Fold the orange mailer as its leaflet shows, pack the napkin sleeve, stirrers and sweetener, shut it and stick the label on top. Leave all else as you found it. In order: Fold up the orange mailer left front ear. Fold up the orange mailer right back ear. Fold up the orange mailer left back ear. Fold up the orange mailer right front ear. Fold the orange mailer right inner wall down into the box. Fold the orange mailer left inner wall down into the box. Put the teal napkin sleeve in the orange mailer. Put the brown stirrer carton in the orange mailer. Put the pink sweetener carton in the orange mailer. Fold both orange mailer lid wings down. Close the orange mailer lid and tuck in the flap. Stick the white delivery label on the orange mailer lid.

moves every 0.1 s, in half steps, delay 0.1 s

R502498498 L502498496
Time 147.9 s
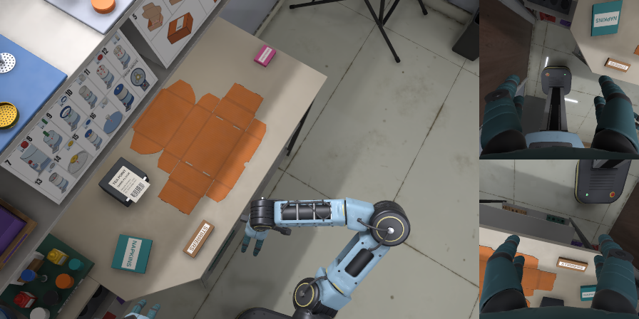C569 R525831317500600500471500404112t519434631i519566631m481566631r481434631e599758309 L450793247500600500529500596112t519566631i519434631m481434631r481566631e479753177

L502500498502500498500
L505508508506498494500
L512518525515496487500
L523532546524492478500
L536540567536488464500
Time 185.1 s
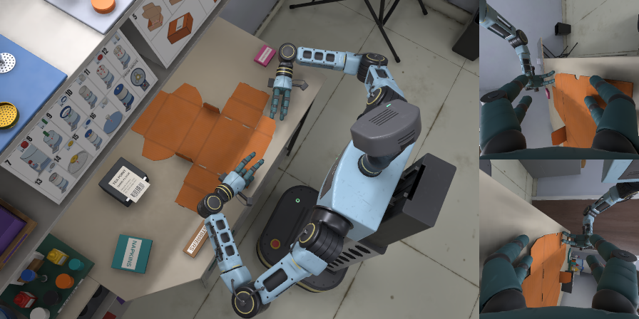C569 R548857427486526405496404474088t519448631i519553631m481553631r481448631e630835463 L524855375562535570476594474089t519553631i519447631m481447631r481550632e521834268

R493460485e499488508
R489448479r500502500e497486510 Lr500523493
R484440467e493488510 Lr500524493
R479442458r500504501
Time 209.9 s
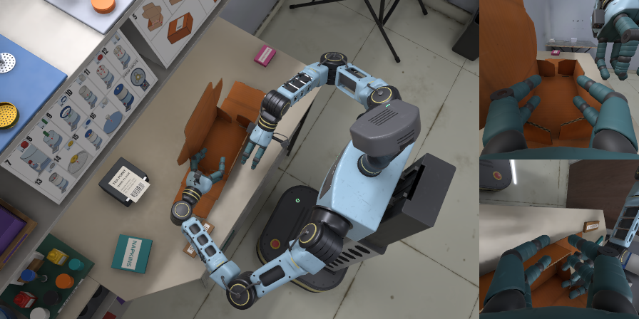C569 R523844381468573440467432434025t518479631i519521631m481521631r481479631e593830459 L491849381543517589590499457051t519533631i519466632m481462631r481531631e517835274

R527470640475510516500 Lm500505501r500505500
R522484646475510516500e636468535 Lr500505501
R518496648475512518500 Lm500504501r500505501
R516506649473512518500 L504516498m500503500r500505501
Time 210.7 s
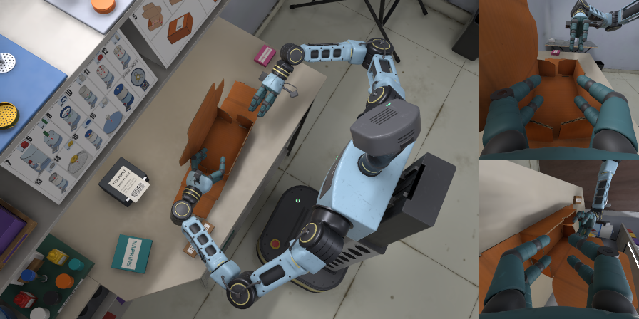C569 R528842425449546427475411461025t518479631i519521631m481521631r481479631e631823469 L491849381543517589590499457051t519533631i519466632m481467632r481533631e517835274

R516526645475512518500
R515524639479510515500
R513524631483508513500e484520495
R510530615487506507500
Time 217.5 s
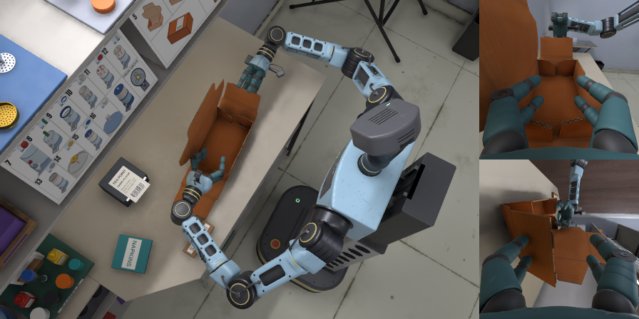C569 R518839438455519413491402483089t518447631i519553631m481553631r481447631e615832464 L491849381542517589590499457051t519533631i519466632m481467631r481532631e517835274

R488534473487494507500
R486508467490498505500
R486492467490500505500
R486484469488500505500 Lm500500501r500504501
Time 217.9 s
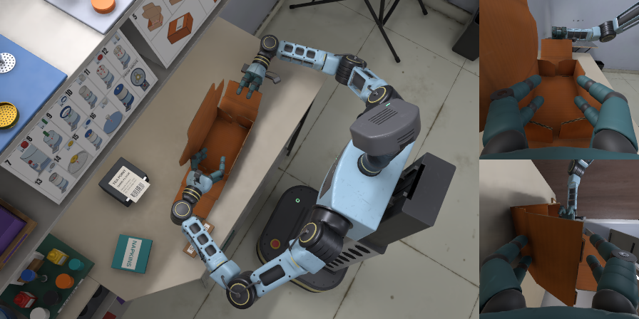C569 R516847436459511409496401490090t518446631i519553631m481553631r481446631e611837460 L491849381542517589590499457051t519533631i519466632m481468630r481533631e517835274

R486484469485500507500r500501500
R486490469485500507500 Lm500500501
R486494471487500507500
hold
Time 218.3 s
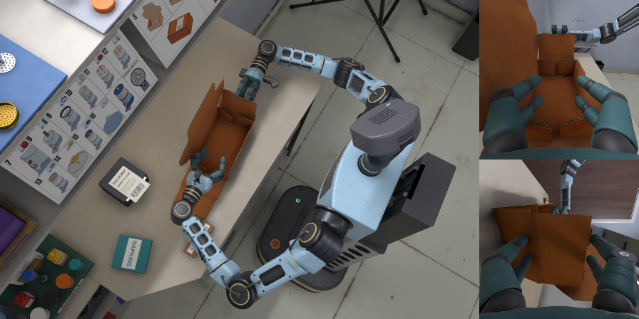C569 R514845431459503409499400497090t518446631i519553631m481553631r481447631e610839458 L491849381543517589590498457051t519533631i519466632m481467631r481533631e517835274

R495498488494500502500t500501501
hold
hold
Rt501501500
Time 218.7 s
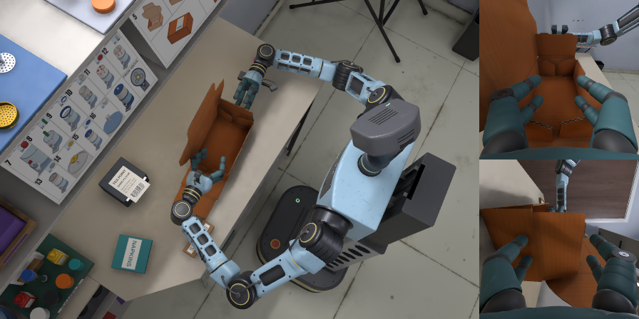C569 R513844429459499409500400501090t518447631i519553631m481553631r481447631e609841457 L491849381543517589590498457051t519533631i519466632m481467631r481533631e517835274

Lr500503500
Rt500507500i500493500m500493500r500508500
R498504498t500511496i500489496m500489496r500512495 Lm500501499
R498508498t500511493i500489494m500489494r500512492
R498510498t500516485i500486486m500486486r500517484
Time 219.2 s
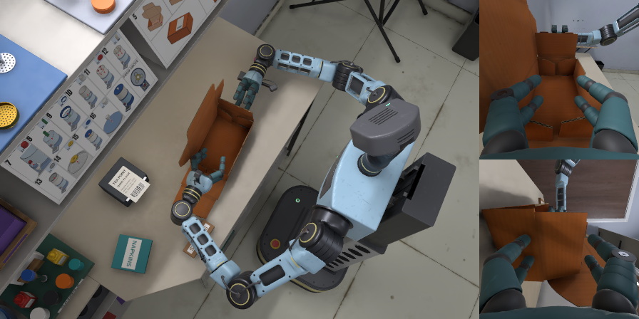C569 R513844429459499409500400501079t519453630i519547631m481547631r481453630e609841457 L491849381542517589590498457051t519533631i519466632m481467631r481533631e517835274

R500510496t500513494i500487497m500487497r500512498 Lm500501500
R498508496502500500500t500513498i500479495m500479495r500520496
R498508494506500498500t500515495i500473488m500473488r500526489
R497508490512500495500t500513493i500476486m500476486r500524486
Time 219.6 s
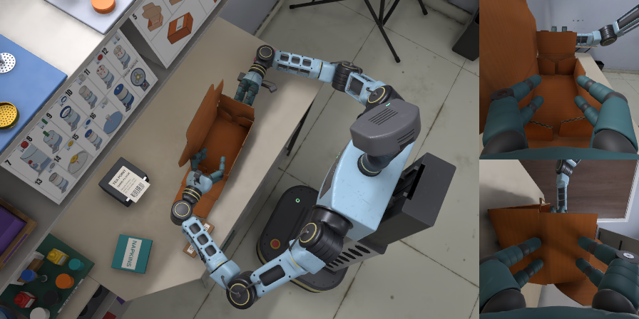C569 R513846428459499409500400501044t519470621i519530623m481530623r481469622e609841456 L491849381543517589590498457051t519533631i519466632m481467631r481533631e517835274

R497506490512500495500i500487490m500487490r500514490
Rt499492495i500516498m500516498r500485499
Rt500486498i500521503m500521503r500479504 Lr500503500
R498500498502500498500t500485499
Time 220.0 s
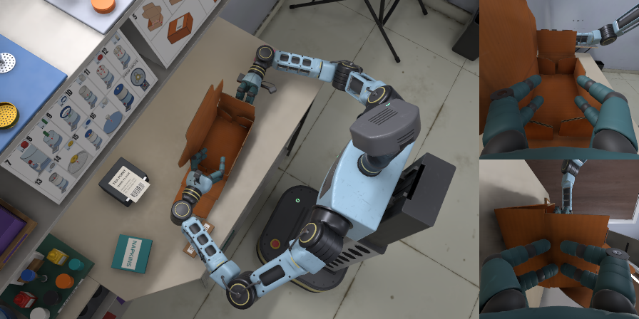C569 R513847427459504409499400496016t519480614i519512612m481512612r481488611e609841457 L491849381543517589590498457051t519533631i519466632m481467631r481533631e517835274

Rt500495501m500511501 Lm500500501
Rt500498501r500495500
Ri500502500m500502500r500498500
Rt500499501i500502500 L500500498500500500500
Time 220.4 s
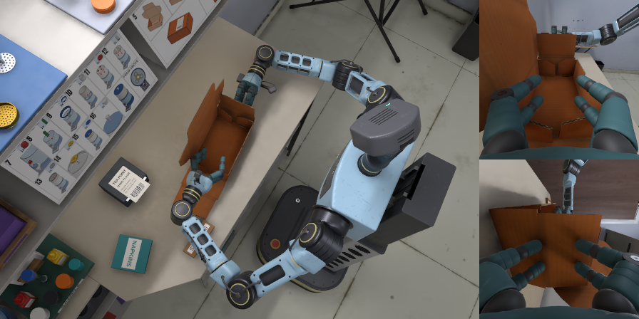C569 R513847427459506409498400495042t519471614i519529614m481530614r481470614e609840457 L491849381543517589590499457051t519533631i519466632m481467631r481533631e517835274

Ri500502500 Lm500501500
hold
hold
hold
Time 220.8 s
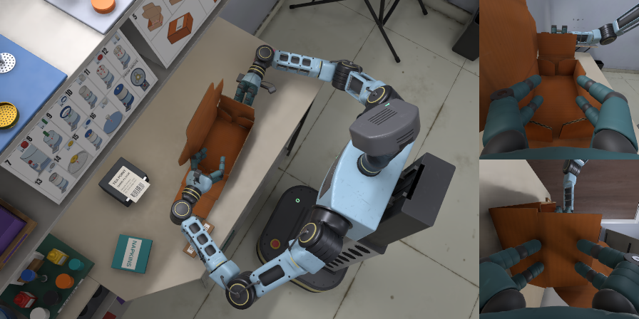C569 R512847427459506409498400495045t519469614i519530614m481530614r481470614e609840457 L491849381543518589590498457051t519533631i519466632m481466632r481536631e517834274

R499502490512500495500 Lm500502499r500499500
R493504480525500490500 Lr500498500
R490508473533500484500 Lr500497500
R490510473539500483500
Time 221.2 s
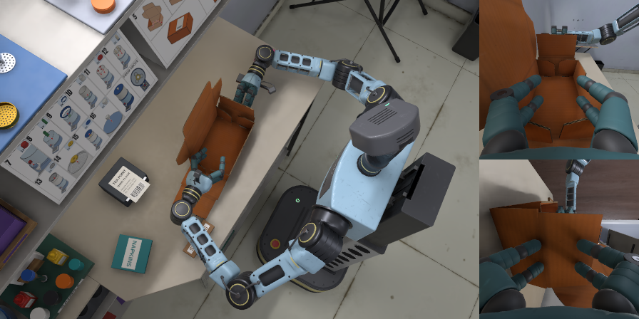C569 R512848426459511409496401490045t519469614i519530614m481530614r481470614e609839458 L491848381543518589590498457051t519533631i519466632m481467631r481537631e517834274

R490514475543500481500 Lr500496500
R489516479545500481500 Lr500496500
R491514481547502483500
R491512485549502483500 Lr500496499
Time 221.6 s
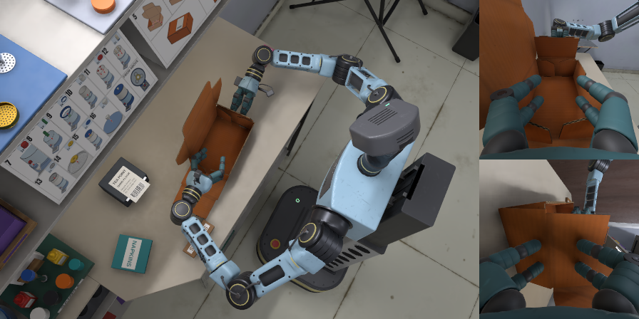C569 R511850422462534414487406468045t519469614i519530614m481530614r481470614e608835461 L491848381543518589590498457051t519533631i519466632m481467631r481535631e517834274

R493512487551502485500
R493512489551502487500 Lr500496500
R491512489551504489500
R491514491553504490500 Lm500501500
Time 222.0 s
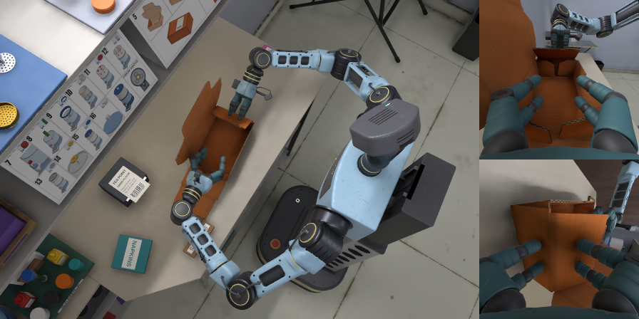C569 R509853420465558427480419445045t519469614i519530614m481530614r481470614e605830464 L491848381542518589590498457051t519533631i519466632m481467631r481533631e517834274

R490514493553506492500e471466510
R492514493555506494500 Lm500501501
R492516495554508496500
R492518495554510496500i500501501
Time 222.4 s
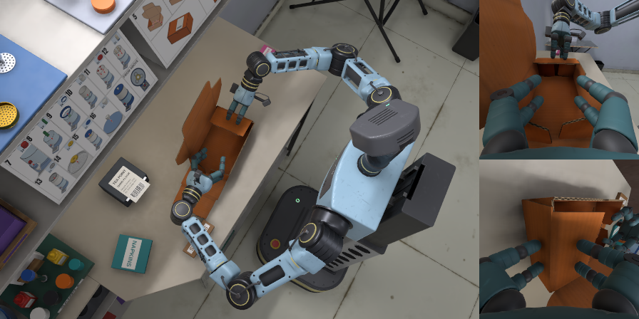C569 R508855420466578447475439425044t519469614i519530614m481530614r481470614e600825465 L491848381542518589590498457051t519533631i519466632m481467631r481533631e517834274

R492520497554510496500 Lm500501500
R492522499554512496500
R492522499554512496500
R494522500552514496500 Lr500498500
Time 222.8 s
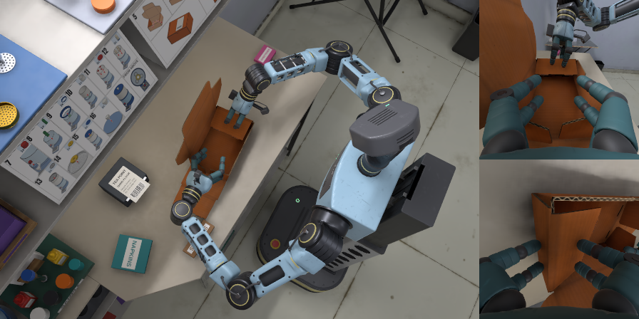C569 R507859420465590474470463412045t519469614i519530614m481530614r481470614e595822464 L491848381542518589590498457051t519533631i519466632m481467631r481532631e517835274

R498524498550514499500
R500524498546514503500
R502518500534510504500 Lr500499500
hold
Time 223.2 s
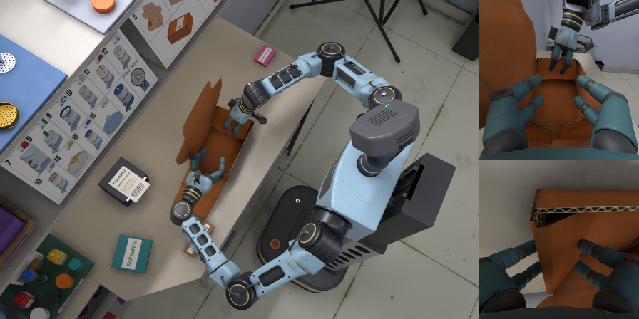C569 R506862420465594502463488408045t519469614i519531614m481530614r481470614e589821461 L491848381542518589590498457051t519533631i519466632m481467631r481532631e517835274

hold
R502502500
Lr500500501
Lr500501500
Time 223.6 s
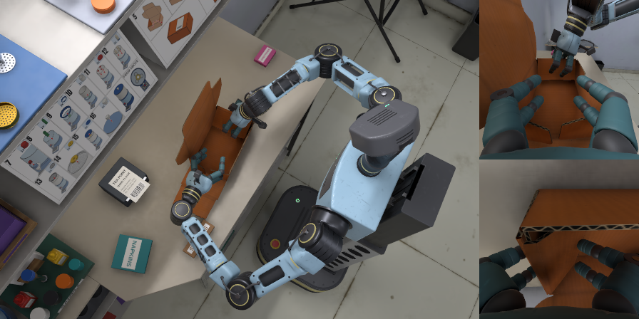C569 R506863421464593511461495408045t519469614i519531614m481530614r481470614e587821460 L491848381542518589590499457051t519533631i519466632m481467631r481532631e517835274

Rt500504496m500496496r500504496 Lm500500499
R504502502
R504504502500500502500t500501500r500501500
R504506502t500498502m500497498r500499501
R506506504502500502500m500496499
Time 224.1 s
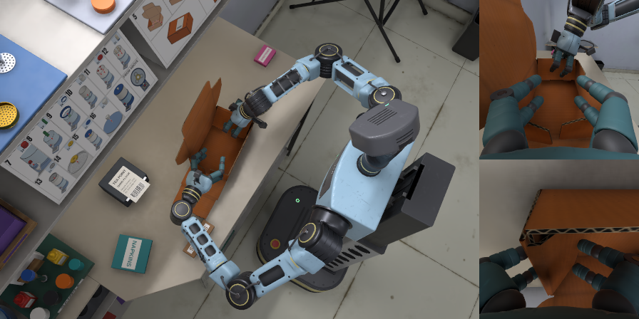C569 R506864421463592510461495408043t519472613i519531615m481526610r481472613e587821461 L491848381542518589590499457051t519533631i519466632m481467630r481533631e517835274

R506508506502500502500m500496499
R506508506m500496499 Lm500500501
R506508506502500504500m500494500
R506508506m500495500
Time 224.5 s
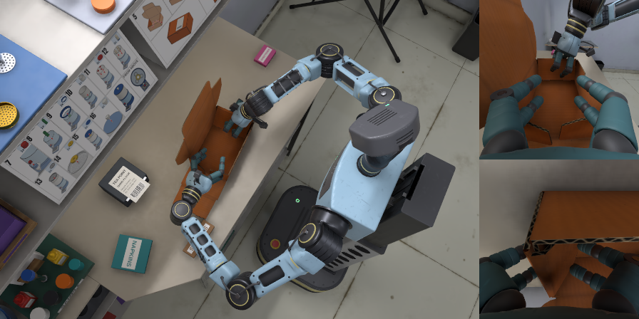C569 R507865422462592511461495408044t519470614i519531615m481522609r481471613e589821461 L491848381542518589590499457051t519533631i519466632m481467631r481533631e517835274

R506508506m500495500
R506508506502500502500m500499500
R506508506502500502500t500504498i500494498m500496497r500506498
R506508506502500502500
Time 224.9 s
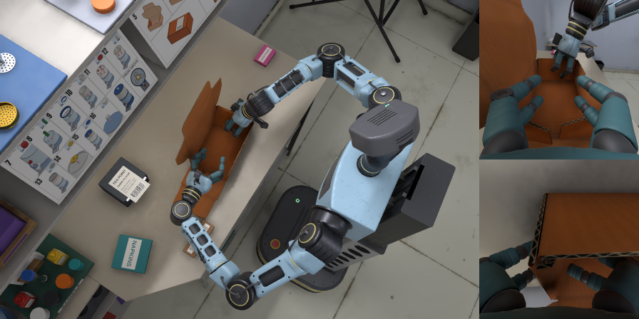C569 R507866422461591511461495408044t519470614i519531615m481518609r481471613e590822462 L491848381542518589590499457051t519533631i519466632m481467631r481533631e517835274

R505508508502500502500i500494498m500496498r500505498
R507506509502500504500t500502498i500495497m500496498r500503498 Lr500501500
Rt500503498i500495497m500495498r500503498
Rt500504497i500494496m500493498r500504497
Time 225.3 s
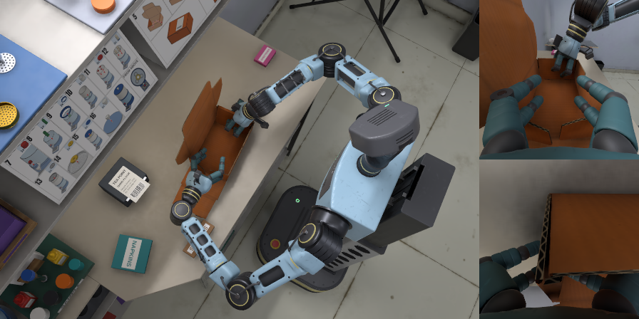C569 R508867423460591512461495408034t519475611i519525612m481516607r481477611e591822462 L491848380542518589590499457051t519533631i519466632m481467631r481533631e517835274

Ri500495496m500492498r500504497
Rt500506496i500493494m500488497r500507495
Ri500494496m500489497r500507496
Rt500504498i500495497m500489496r500507496 Lm500501499
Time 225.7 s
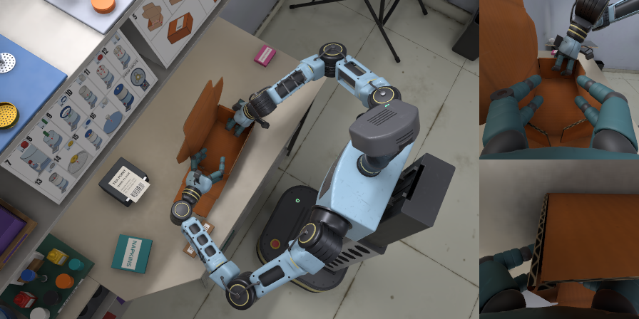C569 R508867423459590512462495408022t519480608i519518607m481511608r481480608e592822463 L491848381542518589590499457051t519533631i519466632m481467631r481534631e517835274

Rt500504498m500489495r500508495
Ri500496498m500489494r500509494
Rm500488493r500510494 Lm500501500
Rt500505497i500496497m500487492r500511493
Ri500495497 Lr500499500
Rt500506497m500486491r500512492
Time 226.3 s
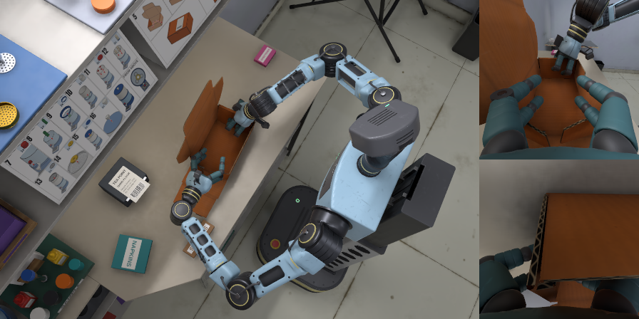C569 R508867423459590512462495408020t519481608i519516606m481510608r481480609e592822463 L491848381542517589590499457051t519533631i519466632m481467631r481533631e517835274

R502502502i500494497
Rt500506496m500485490r500513491
Ri500494496m500485489r500514491
Rt500507495i500493496m500484488r500514490
Rr500515490 Lm500501501
hold
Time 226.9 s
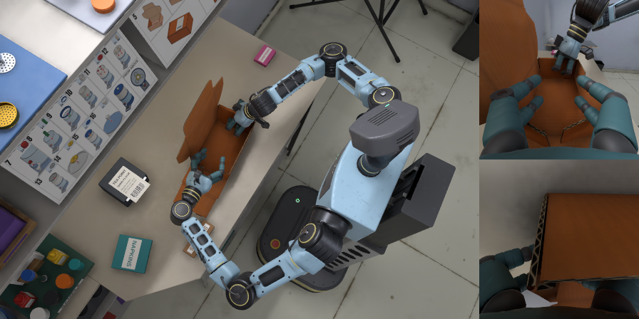C569 R508867423458590512462495408019t519481607i519516606m481510608r481480609e592822463 L491848381543517589590499457051t519533631i519466632m481467631r481533631e517835274

Rt500508495i500492495m500483486r500516488
Rm500483487r500515489
R502502502504504496500t500504498i500496498m500491494r500508495
R502500502508506495500t500499501i500502501m500501501r500499501
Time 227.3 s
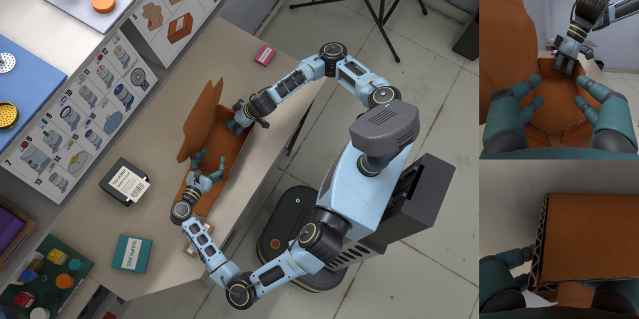C569 R508867424458590512462495408016t519482607i519514606m481509607r481481608e592822463 L491848381543518589590499457051t519533631i519466632m481467632r481533631e517835274

R502498502513508493500t500496500i500505501m500504501r500496500
R502498502515508493500m500504501r500497500 Lr500499500
R502500502512506495500r500498500 Lm500502499
Rt500501500r500501500
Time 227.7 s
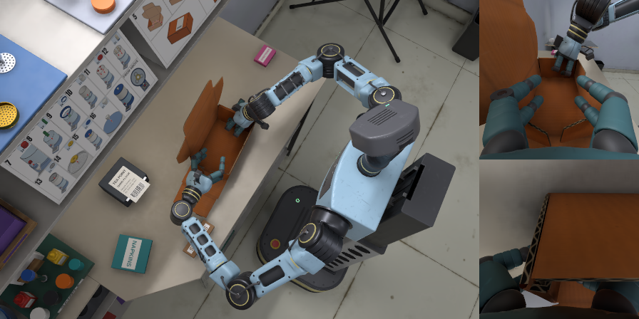C569 R508867424462591518459501409022t519479607i519517606m481511607r481478608e589822461 L491848381542518589590499457051t519533631i519466632m481467632r481533631e517835274

Rt500502500r500501500 Lm500501499
hold
hold
Rt500500502i500503503m500502502r500500501
Rt500503502r500504501
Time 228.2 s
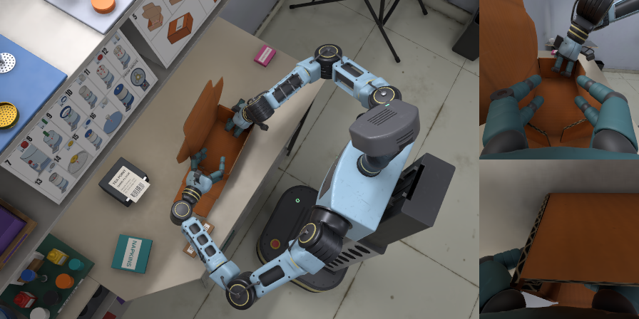C569 R508867424463590522458505410022t519480607i519518606m481513608r481479608e588822460 L491848381542518589590499457051t519533631i519466632m481467631r481533631e517835274

Rt500504501m500501501 Lr500498500
Rt500505500r500505500
R500500500t500502498i500495498m500495497r500504497 Lm500500501
Rt500506495i500488493m500488492r500510492
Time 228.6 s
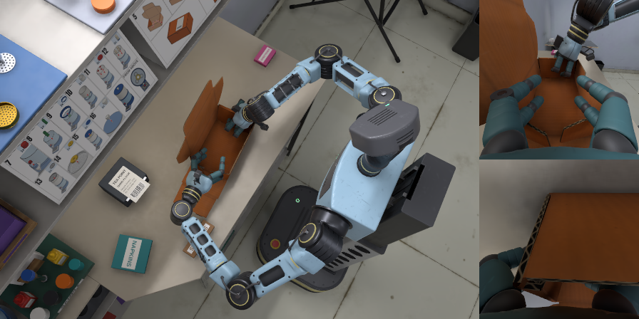C569 R508867424463590522458505410022t519483609i519521609m481515609r481481610e588822461 L491848381543518589590499457051t519533631i519466632m481467631r481533631e517835274

Rt500509492i500483488m500483487r500515488
R500498498496500502500i500485489r500515488
R502498498492496503500i500489492m500487490r500514490 Lr500499500
R500496498488494505500t500508495i500492496m500488493r500512493
